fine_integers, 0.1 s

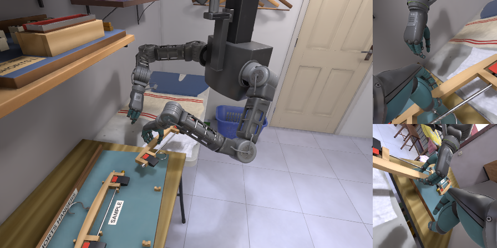R 553 -53 937, 35 -17 -92, 35 94 -4, 11, tips 15 29 124, 15 65 125, 7 44 74, -10 40 66. L 505 95 892, -3 -3 -100, -48 88 -1, 23, tips 16 -27 124, 21 -65 125, 5 -64 125, -13 -63 122. Base. Camera 796 801 1500, -45 -69 -56, -85 52 4
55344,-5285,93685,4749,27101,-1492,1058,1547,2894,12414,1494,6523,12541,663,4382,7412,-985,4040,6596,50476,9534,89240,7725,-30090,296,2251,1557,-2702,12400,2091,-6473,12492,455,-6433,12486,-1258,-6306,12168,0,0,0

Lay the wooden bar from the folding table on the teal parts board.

55365,-5312,93696,4748,27107,-1492,1020,1552,2846,12419,1478,6564,12482,618,4347,7393,-985,4035,6548,52077,10010,89440,3864,-30803,225,794,1644,-6205,10902,2018,-4532,11788,435,-5431,12075,-1177,-5826,12011,-10,1,-3
